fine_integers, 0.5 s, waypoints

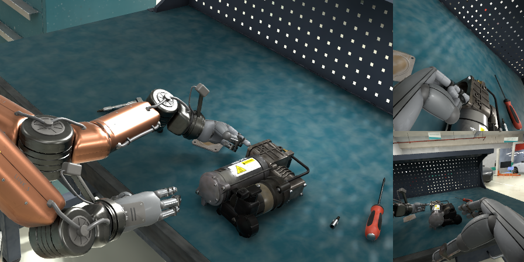R 502 -85 177, -4 86 -51, 97 15 18, 81, tips 13 -10 103, 18 89 104, 3 90 105, -11 90 102. L 687 264 76, 89 -41 -17, -29 -83 47, 0, tips 18 -37 68, 16 -31 101, 5 -37 62, -9 -34 55. Camera 592 -946 874, -1 84 -54, 99 8 9
50210,-8451,17730,-13941,-18086,-9859,8060,1252,-1033,10330,1776,8897,10428,330,8962,10529,-1055,8988,10218,68747,26386,7637,20456,621,15359,0,1798,-3653,6757,1612,-3119,10059,484,-3678,6223,-855,-3393,5532

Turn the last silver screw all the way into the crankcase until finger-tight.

50303,-8403,17713,-13941,-18088,-9855,8060,1251,-1032,10330,1776,8897,10428,329,8961,10529,-1056,8988,10219,68052,25640,7941,20492,631,15345,0,1801,-3693,6733,1231,-4543,10582,483,-3646,6273,-857,-3393,5523
